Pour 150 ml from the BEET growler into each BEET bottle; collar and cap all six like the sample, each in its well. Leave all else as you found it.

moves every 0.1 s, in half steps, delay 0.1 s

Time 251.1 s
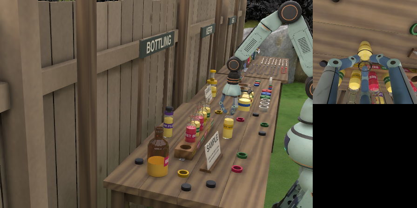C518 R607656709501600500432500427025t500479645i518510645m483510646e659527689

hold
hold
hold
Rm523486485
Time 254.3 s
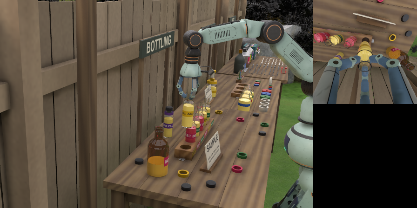C518 R545628649501600500432500427024t500480645i518510645m483510645e629550664

R497576497
R497550497
R500522500
hold
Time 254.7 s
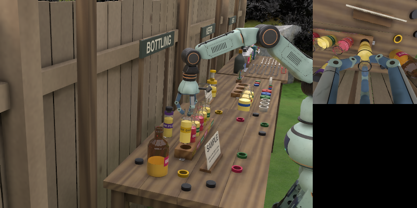C518 R544641648500600499432500427024t500480645i518510645m483510645e626553664

hold
hold
hold
R502502499499500498500
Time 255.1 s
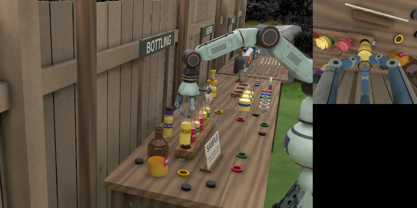C518 R545641649500600499432500427024t500480645i518510645m483510645e626553664

R504506499
R506508498499500498500
R504508499m521485486
R502508501
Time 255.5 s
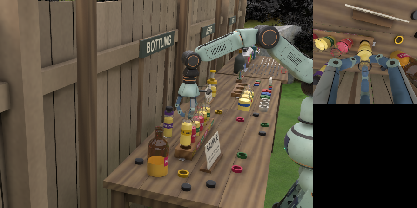C518 R545643648501600499432500427024t500480645i518510645m483510645e626553664

R501510502
R500510500
R500508500
R500508500
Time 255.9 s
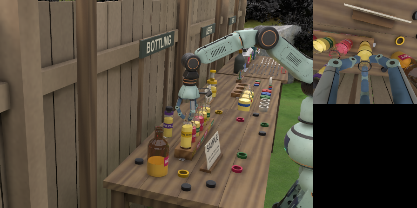C518 R545645648502600499432500427024t500480645i518510645m483510645e625554664

R500508500
R500510500
R502510499
R502510499
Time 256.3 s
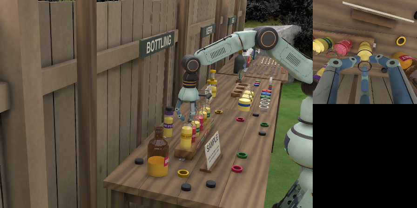C518 R545648648502600499432500427024t500480645i518510645m483510645e625555663

R500510500
R500510500
R500510500
R500508500
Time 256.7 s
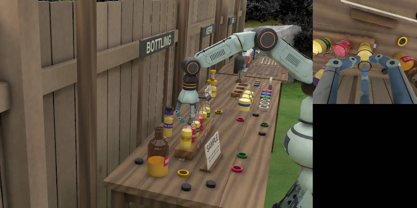C518 R545650648501600499432500427024t500480645i518510645m483510645e624556663

R501508502t500520489m521485487
R502510501
R502510499
R500508500
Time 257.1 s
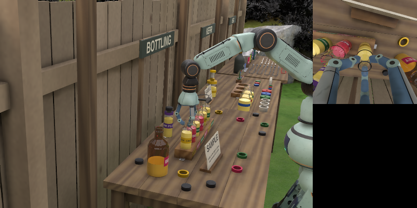C518 R546653648502600499432500427024t500480645i518510645m483510646e623557663

R500508500
R500504500
R500502500
hold
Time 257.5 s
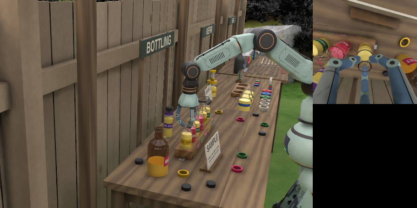C518 R546654648501600499432500427024t500480645i518510645m483510646e623557663

hold
R500498500
hold
hold
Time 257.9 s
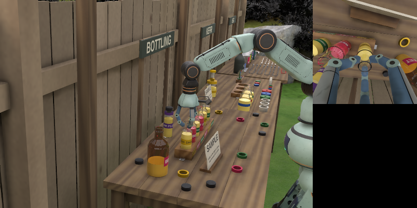C518 R546654648502600499432500427024t500480645i518510645m483510646e623557663

hold
R500500500t500514494i485489492m514490493
Rt500503499i496497499m504497499
Rt500498500i501501500m499501500
